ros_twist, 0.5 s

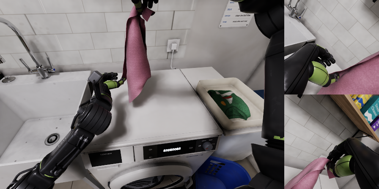R 508 -154 1270, 50 -28 -82, 73 -38 57, 0, tips 15 41 123, 21 56 124, 4 57 125, -12 53 121, -28 55 110. L 520 -65 1037, 59 -78 -20, -80 -60 0, 27, tips 15 -26 125, 21 -67 125, 4 -68 125, -12 -68 122, -28 -71 109. Base. Head -18 42. Camera 102 -27 1317, 71 -23 -67, -31 -95 0

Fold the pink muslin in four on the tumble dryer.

right_twist: {linear: {x: 0.000, y: 0.000, z: 0.000}, angular: {x: 0.00, y: 0.00, z: 0.00}}
right_gripper: {position: 0.000}
right_thumb: {thumb_x: 0.000, thumb_y: 0.000, thumb_z: 0.000}
right_index: {index_x: 0.000, index_y: 0.000, index_z: 0.000}
right_middle: {middle_x: 0.000, middle_y: 0.000, middle_z: 0.000}
right_ring: {ring_x: 0.000, ring_y: 0.000, ring_z: 0.000}
right_little: {little_x: 0.000, little_y: 0.000, little_z: 0.000}
left_twist: {linear: {x: 0.026, y: -0.011, z: -0.001}, angular: {x: 0.00, y: 0.00, z: 0.00}}
left_gripper: {position: 0.027}
left_thumb: {thumb_x: 0.000, thumb_y: 0.000, thumb_z: 0.000}
left_index: {index_x: 0.000, index_y: 0.000, index_z: 0.000}
left_middle: {middle_x: 0.000, middle_y: 0.000, middle_z: 0.000}
left_ring: {ring_x: 0.000, ring_y: 0.000, ring_z: 0.000}
left_little: {little_x: 0.000, little_y: 0.000, little_z: 0.000}
cmd_vel: {linear: {x: 0.000, y: 0.000}, angular: {z: 0.000}}
head: {pan: 0.00, tilt: 0.00}
